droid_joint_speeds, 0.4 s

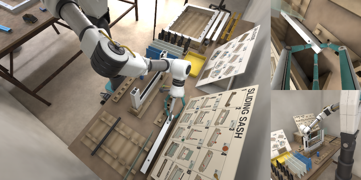R joints 71 22 -118 81 52 -82 -16, 620 -239 849, 19 -53 -83, 0 84 -54, 39, tips 0 -26 199, 23 12 199, -22 13 199. Torso joints 529. Base. Camera 610 -532 1590, -31 40 -86, 86 51 -7

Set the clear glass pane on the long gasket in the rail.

[0.01, -0.04, 0.02, 0.00, 0.02, -0.04, 0.01, 0.78, 0.000, 0.000, 0.000, 0.000, 0.000, 0.000, 0.000, 0.000, 0.000, 0.000, 0.000, 0.000, 0.000]
